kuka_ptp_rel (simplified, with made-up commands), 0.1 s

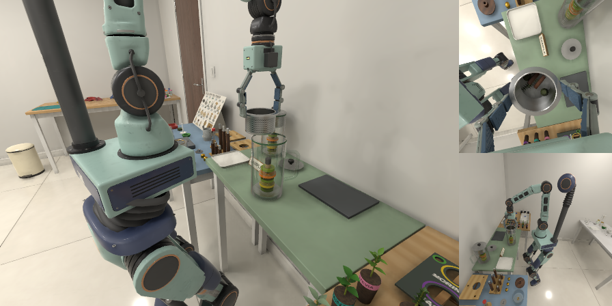R joints 17 0 -5 124 1 55 88, 351 -123 1064, 1 1 -100, 94 -34 0, 114. Torso joints 378. Base. Camera -177 -501 1205, 65 64 -40, 69 -72 -3

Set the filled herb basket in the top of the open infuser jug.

PTP_REL {A1 1.40, A2 0.39, A3 -1.45, A4 -0.43, A5 0.08, A6 0.05, A7 -2.90}
GRIP(108.7)
